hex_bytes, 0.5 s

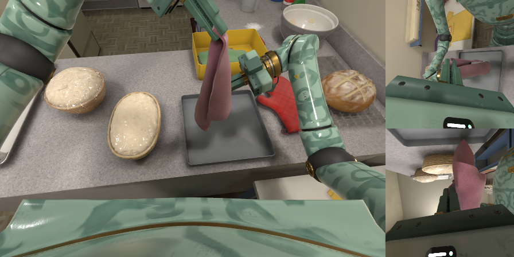R 82 350 332, -89 42 -20, 27 12 -95, 3. L 40 151 273, 66 63 -42, -67 74 4, 3. Base. Head 0 60. Camera 548, 0 87 50, 100 0 0

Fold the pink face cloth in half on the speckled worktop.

7917E773A905A237F4FC882D9006E65997B7AD7FD0800800800800800
